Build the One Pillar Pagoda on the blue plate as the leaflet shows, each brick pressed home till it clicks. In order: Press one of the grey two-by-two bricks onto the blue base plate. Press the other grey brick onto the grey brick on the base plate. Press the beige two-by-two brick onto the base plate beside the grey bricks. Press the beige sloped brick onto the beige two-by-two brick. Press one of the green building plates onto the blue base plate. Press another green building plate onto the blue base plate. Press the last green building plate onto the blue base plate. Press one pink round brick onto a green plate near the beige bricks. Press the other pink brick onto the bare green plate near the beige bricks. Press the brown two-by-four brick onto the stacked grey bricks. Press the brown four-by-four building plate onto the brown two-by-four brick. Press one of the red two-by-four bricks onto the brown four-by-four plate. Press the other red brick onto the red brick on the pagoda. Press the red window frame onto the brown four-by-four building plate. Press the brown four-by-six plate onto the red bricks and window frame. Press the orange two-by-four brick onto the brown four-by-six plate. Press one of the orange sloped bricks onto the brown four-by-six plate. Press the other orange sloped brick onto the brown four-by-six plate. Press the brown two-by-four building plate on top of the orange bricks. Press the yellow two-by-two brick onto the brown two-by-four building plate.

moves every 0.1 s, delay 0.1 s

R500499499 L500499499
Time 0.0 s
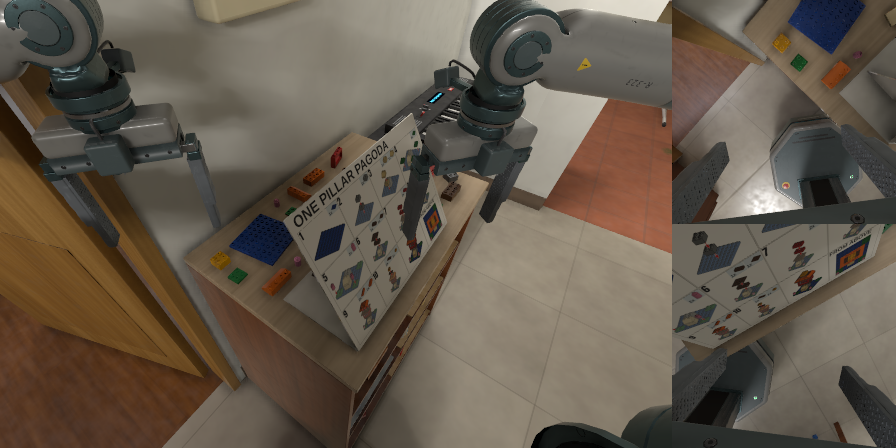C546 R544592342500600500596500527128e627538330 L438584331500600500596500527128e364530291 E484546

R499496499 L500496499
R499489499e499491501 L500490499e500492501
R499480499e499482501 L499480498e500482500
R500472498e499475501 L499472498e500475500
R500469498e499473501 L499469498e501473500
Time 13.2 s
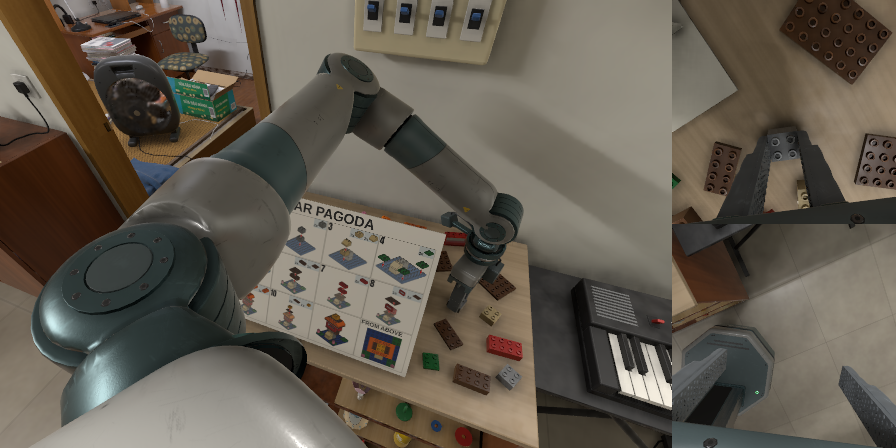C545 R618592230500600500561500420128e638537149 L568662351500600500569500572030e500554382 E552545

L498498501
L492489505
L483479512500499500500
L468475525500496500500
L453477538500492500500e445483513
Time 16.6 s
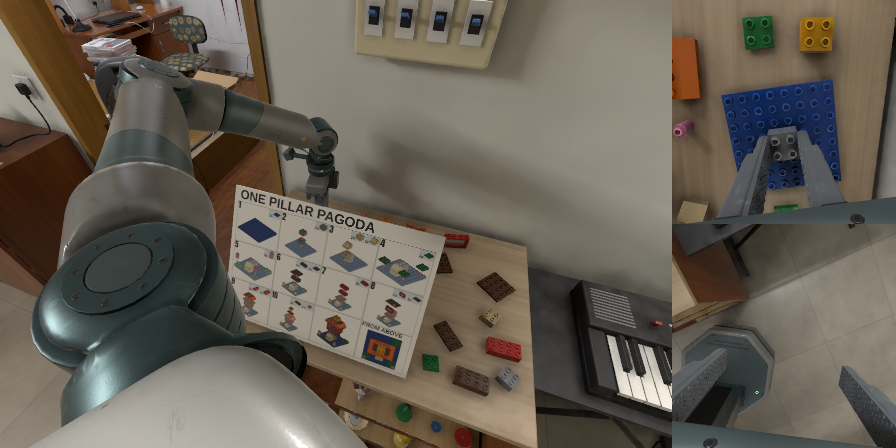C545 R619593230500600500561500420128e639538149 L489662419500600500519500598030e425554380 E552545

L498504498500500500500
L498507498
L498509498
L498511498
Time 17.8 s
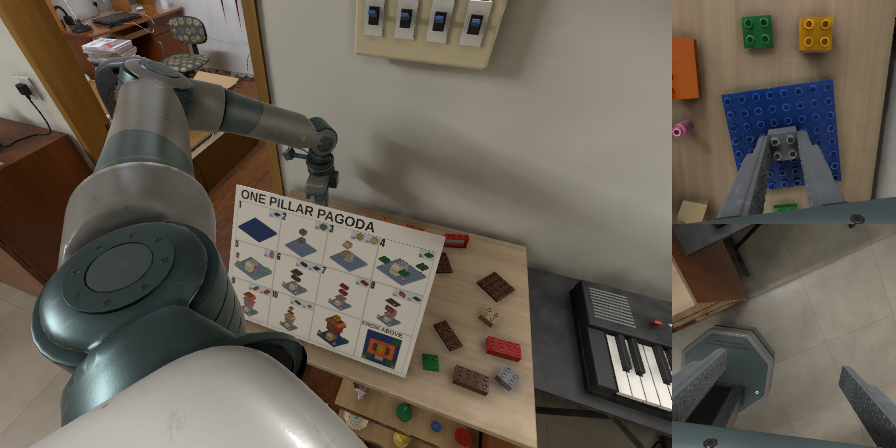C545 R619594230500600500561500420128e639539149 L489662420500600500519500598030e425555380 E552545

L500500499
L500500500
L499500500
L498500499
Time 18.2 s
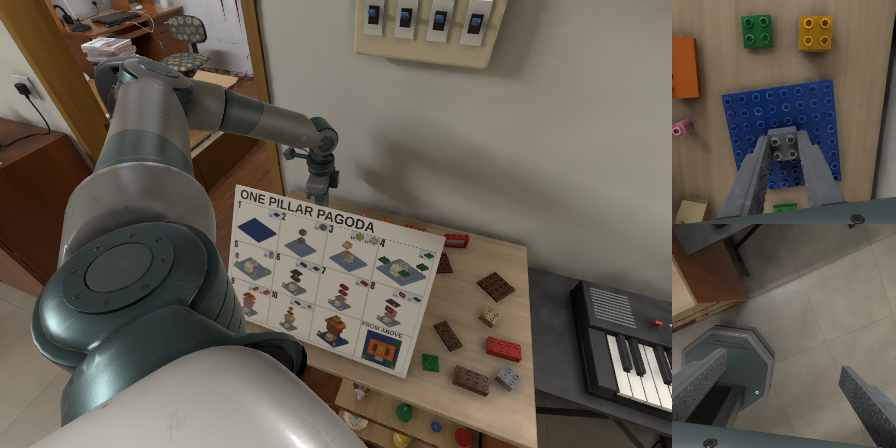C545 R619593230500600500561500420128e639538149 L489662419500600500519500598030e425555380 E552545

L499500498
L500500497
L500503498
L499506499
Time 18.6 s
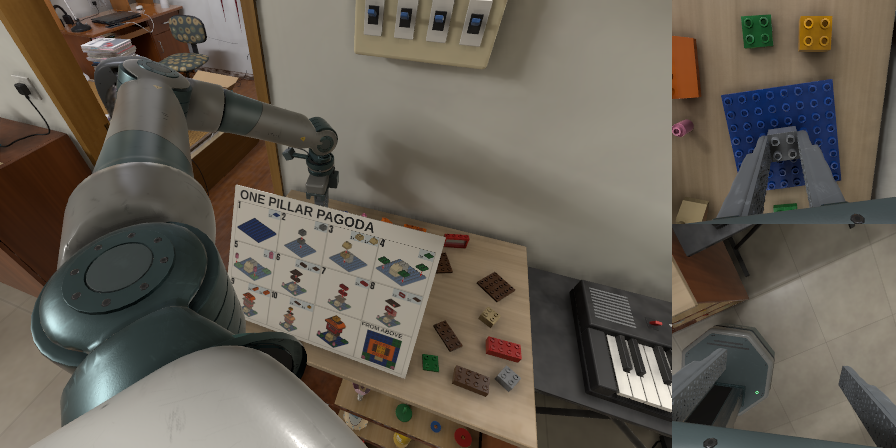C545 R619593230500600500561500420128e639538148 L489662419500600500519500598030e424555380 E552545

L498508499
L498510499
hold
hold
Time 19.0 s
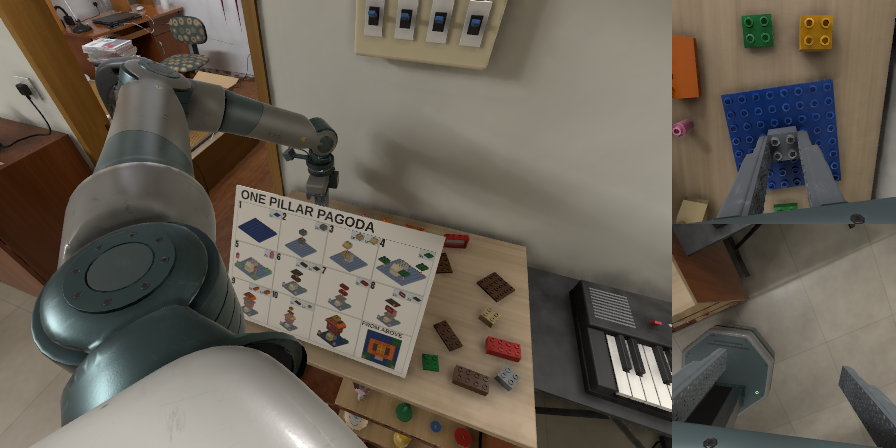C545 R619594230500600500561500420128e639539149 L489662420501600500519500598030e425555381 E552545

hold
L498505499
L498500499
L498496499
L499494499
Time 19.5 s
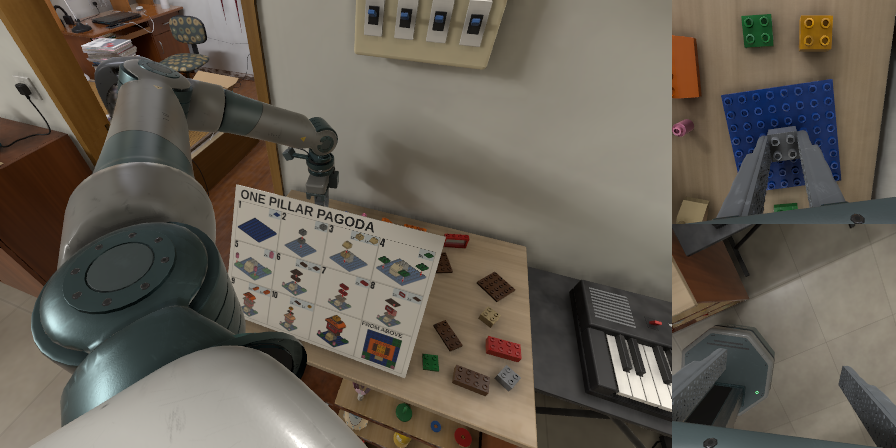C545 R619593230500600500561500420128e639538149 L489661419500600500519500598030e424555380 E552545

hold
hold
hold
hold
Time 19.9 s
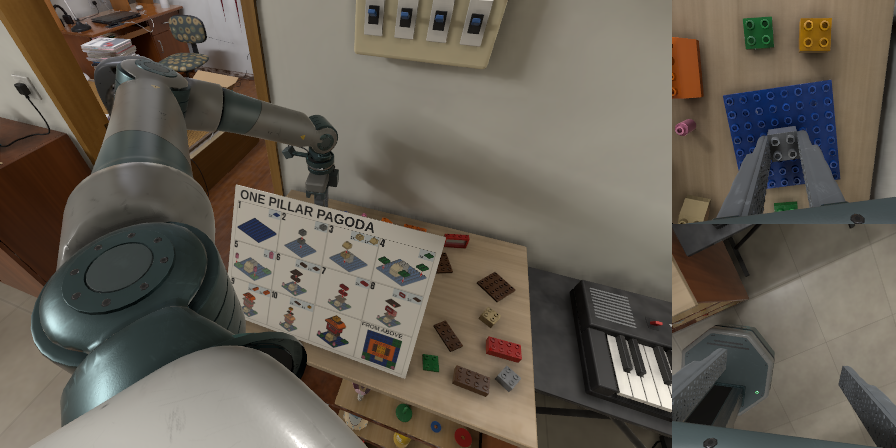C545 R619593230500600500561500420128e639538148 L489660419500600500519500598030e424554379 E552545

hold
hold
L501500499
L501502499
L501504499
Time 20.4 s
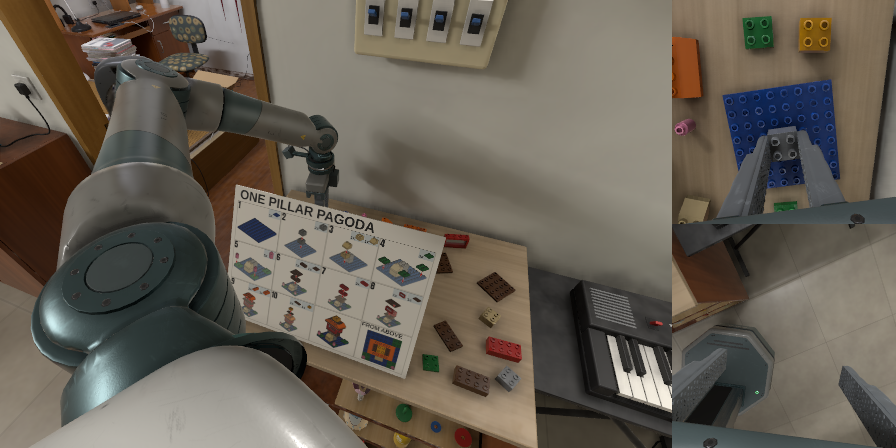C545 R619593230500600500561500420128e639538148 L489661419500600500519500598030e424554379 E552545

L500503498
L500501497
L500500499
L501499500
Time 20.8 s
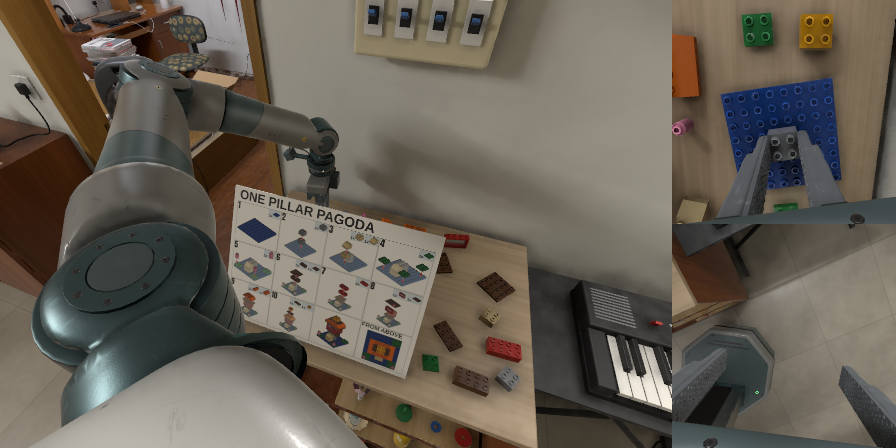C545 R619593230500600500561500420128e639538148 L490662418500600500519500598030e425555380 E552545

L500499501
L498499500
hold
L498499497
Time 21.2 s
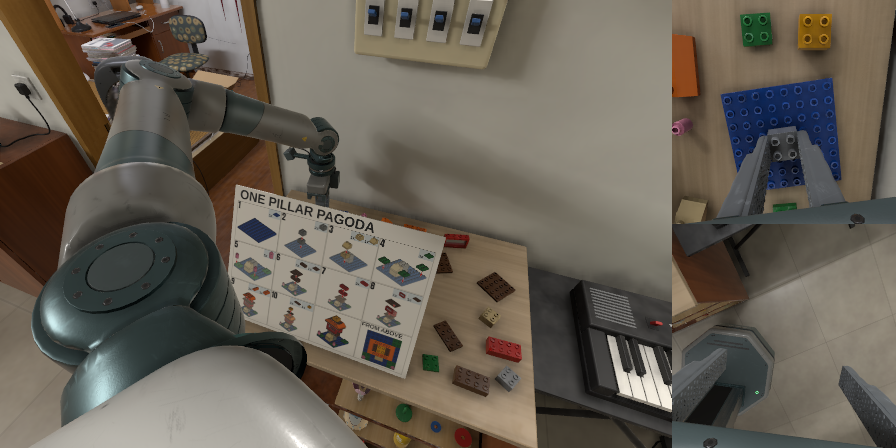C545 R619593230500600500561500420128e639538148 L489662419500600500519500598030e425555380 E552545

L501499497
L502500498
L501502499
L499505500
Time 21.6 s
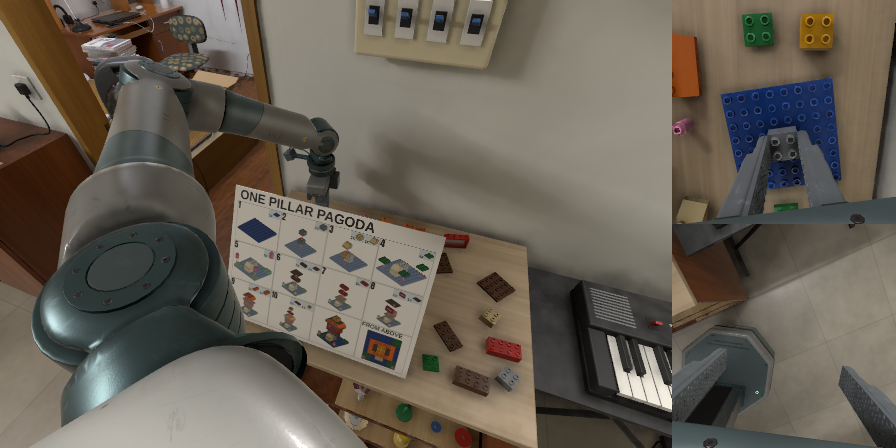C545 R619593230500600500561500420128e639538148 L490662419500600500519500598030e425555380 E552545

L498507500
L498509499
hold
hold
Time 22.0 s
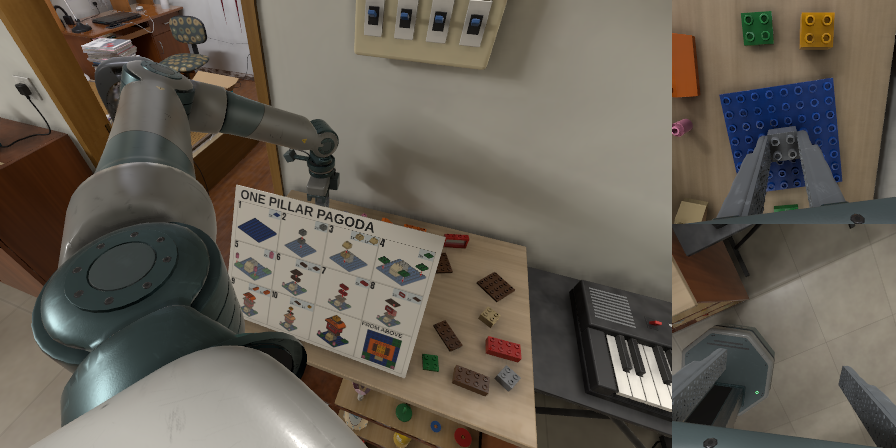C545 R619593230500600500561500420128e639538149 L490663419500600500519500598030e425555380 E552545

hold
L499503499
L499500499500500500510
L499499499
hold
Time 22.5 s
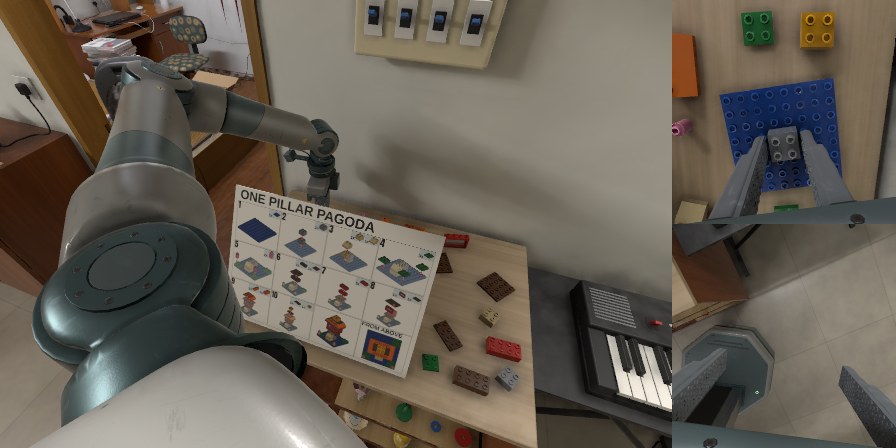C545 R619593230500600500561500420128e639538149 L490663419500600500519500598040e425555380 E552545

hold
L500494498
L501481498
L503465496500498500500
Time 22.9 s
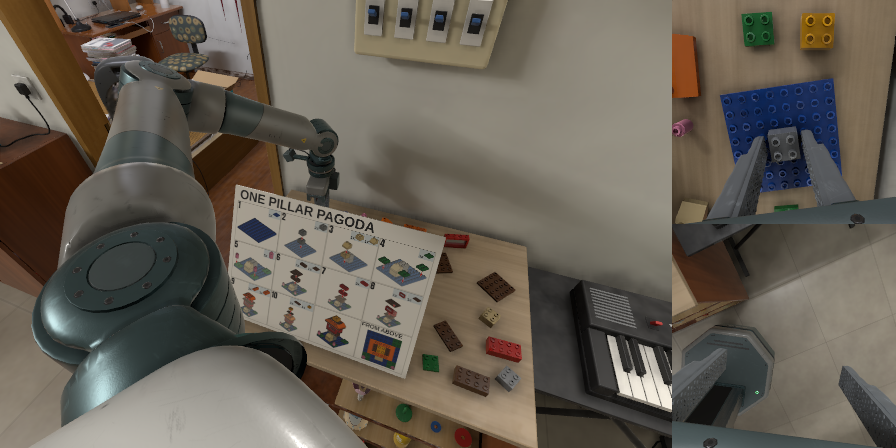C545 R619593230500600500561500420128e639538148 L489662418500600500519500598040e425555380 E552545

L510447491500496500500e491488497
L518438483500493500500e493487498
L530440472500490500500e504487501
L541450463500488500500e516488506
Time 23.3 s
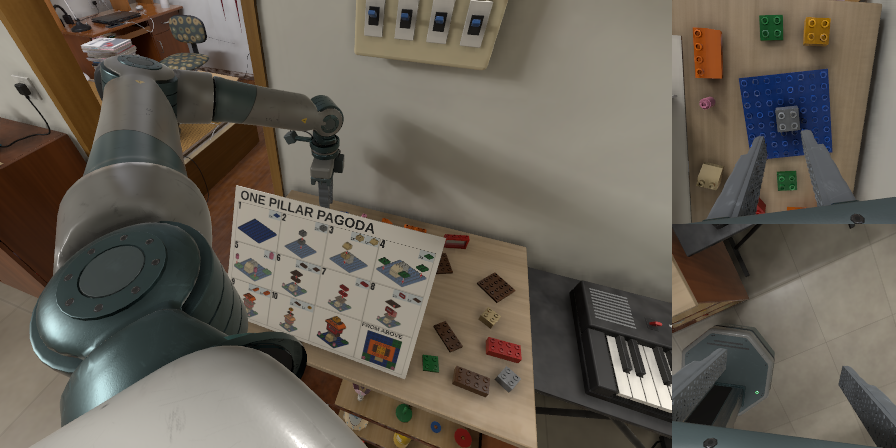C545 R619594230500600500561500420128e639539148 L494645415500600500514500599040e421552378 E552545

L550464456500486501500e527487511
L555475452499485500503e536488514
L557484450499484500500e544488515
L558488449499483500500
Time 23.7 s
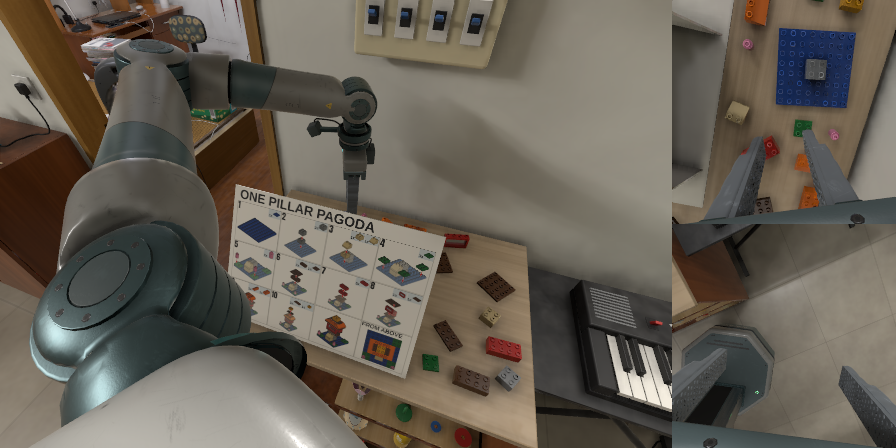C545 R619593230500600500561500420128e639538148 L511632400500600500497500600043e428548381 E552545

L558492449500483500500
L559494449500483500500
L559498449500483500500
L558499448499483499503e566493507
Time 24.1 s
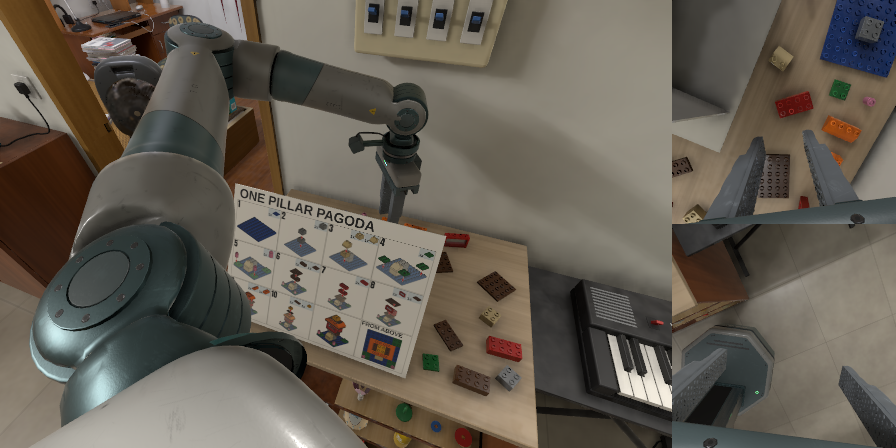C545 R619593230500600500561500420128e638538149 L531629383499600501477499597043e446543386 E552545

L557500447499484499500e569493503
L555501445499485499500e571494499
L552503442500486499500
L550503440500487499503
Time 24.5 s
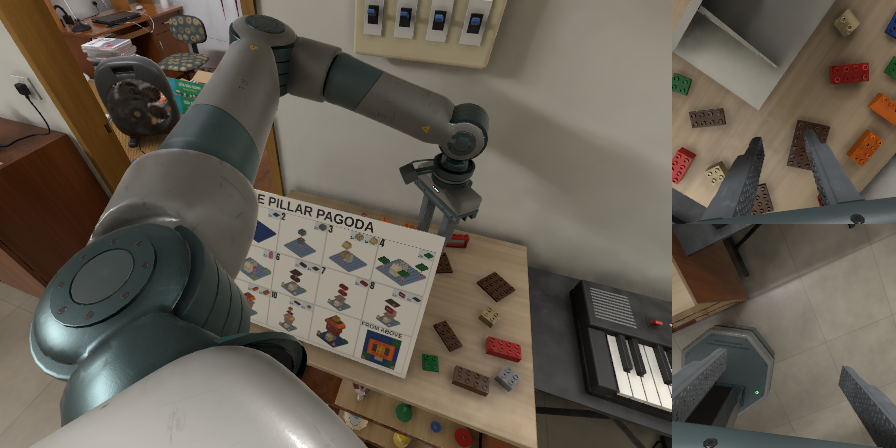C545 R618593230500600500561500420128e638538148 L551630365499600500458500591046e469541388 E552545

L546504438500489499500
L542505435500490500500e569502484
L538508434500491500500e568502480
L535511432499492499500e565505477
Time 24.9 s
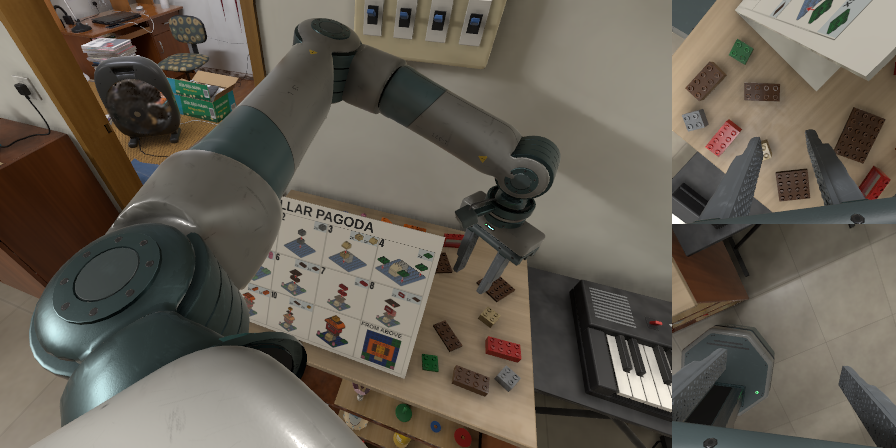C545 R618593230500600500561500420128e638538148 L567632343499600501446499584049e493542384 E552545

L531518433499493499500
L528526435499494499500
L522539444
L517550454
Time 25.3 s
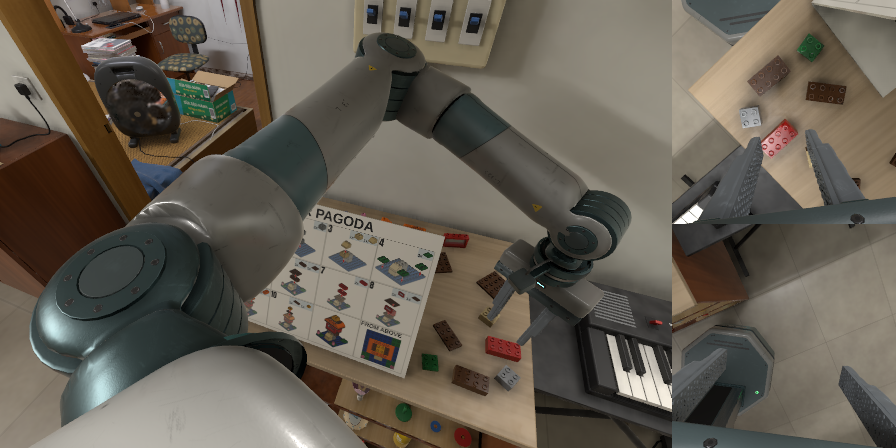C545 R618593230500600500561500420128e638538149 L579639320499600500439500580049e516545375 E552545

L510551470
L505544484e518530486
L501528494
hold
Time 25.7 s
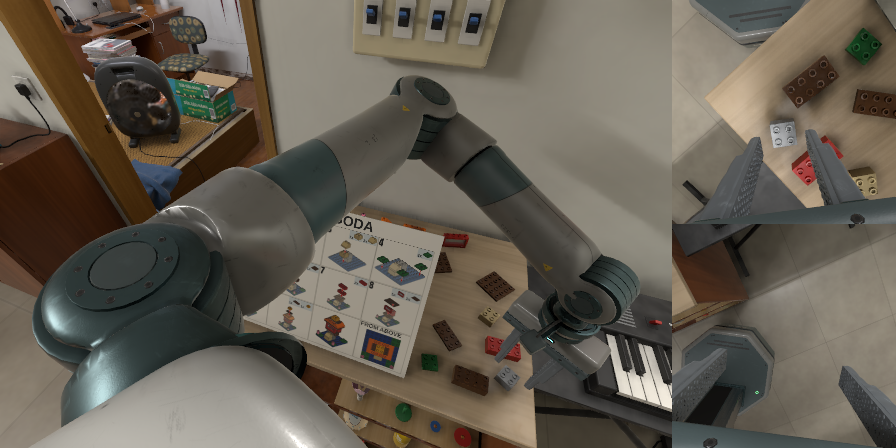C545 R618593230500600500561500420128e638538149 L582656310499600500439500579049e528557368 E552545

hold
hold
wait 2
L498499501
hold
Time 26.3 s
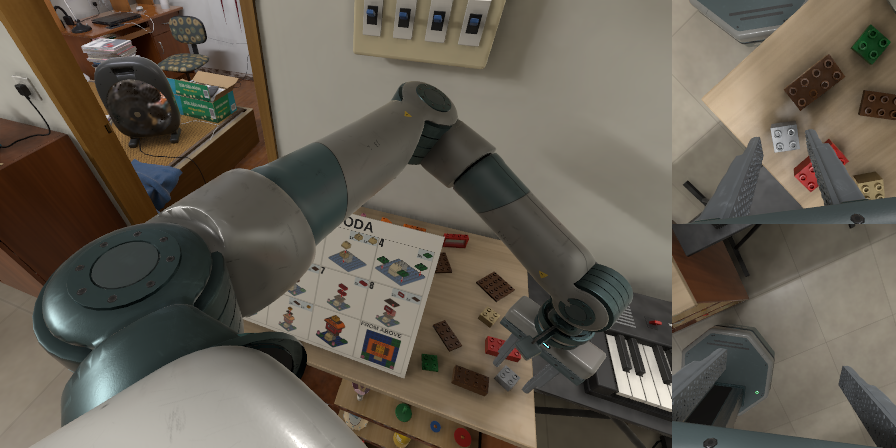C545 R618593230500600500561500420128e638538149 L583658310500600500439500579049e529559367 E552545

hold
hold
L498506501
L498512501
L498516501
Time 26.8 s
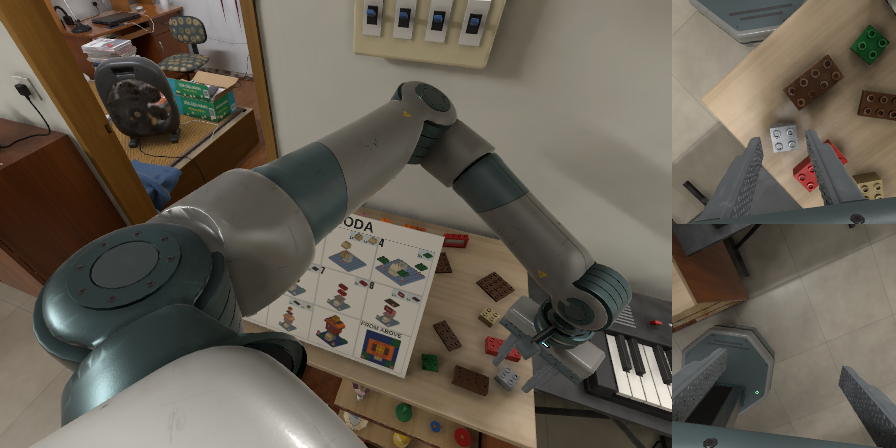C545 R618593230500600500561500420128e638538149 L583658310500600500439500579049e528559367 E552545

L499514500
L499510500
L499505500
L499502500
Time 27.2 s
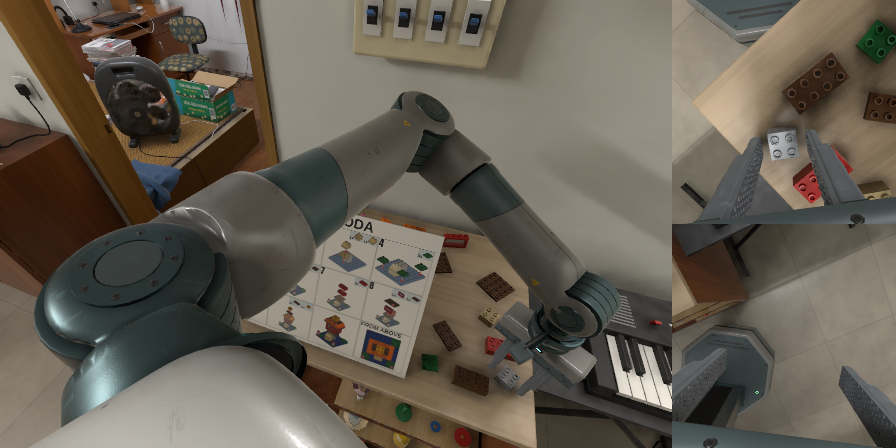C545 R618593230500600500561500420128e638538149 L582664310500600500439500579049e528563367 E552545

L499500500501499500460
L499500500501500500460
L499499500500500500466
hold
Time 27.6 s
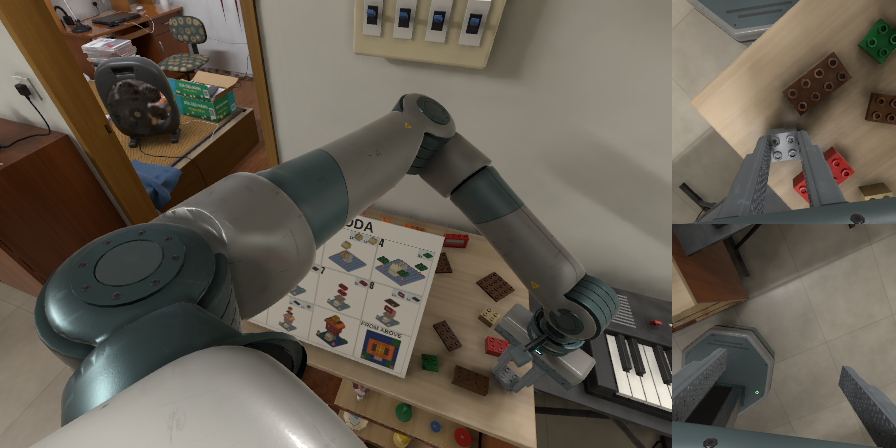C545 R618593230500600500561500420128e638538149 L582664310500600500439500579031e529563367 E552545

L498497501
L495486506
L491473514500502500500
L484468531500504500500
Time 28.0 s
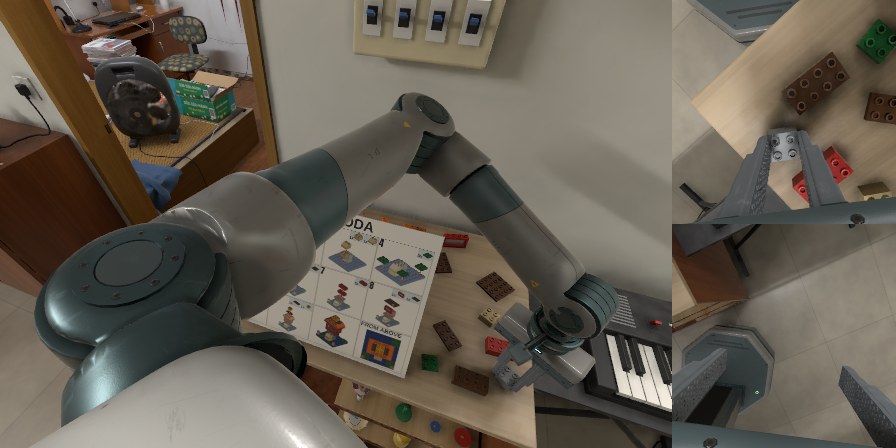C545 R618594230500600500561500420128e638538149 L582663310500600500439500579030e528562367 E552545

L475470548500507500500e459474527
L468479561500508500500e447477531
L465485566500510500500
L464490567500511500500
